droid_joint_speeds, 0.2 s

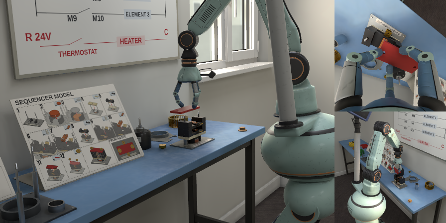R joints -21 7 125 -4 40 -65, 334 135 167, 0 1 -100, 2 100 1, 46, tips 0 -28 145, 29 14 146, -29 14 146. Torso joints 279. Base. Camera -562 1434 445, 60 -77 -19, -79 -61 -4

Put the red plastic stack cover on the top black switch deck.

[0.48, -0.04, 0.09, 0.09, -0.07, -0.57, 0.78, 0.000, 0.000, 0.000, 0.000, 0.000, 0.000, 0.000, 0.000, 0.000, 0.000, 0.000, 0.000, 0.00]
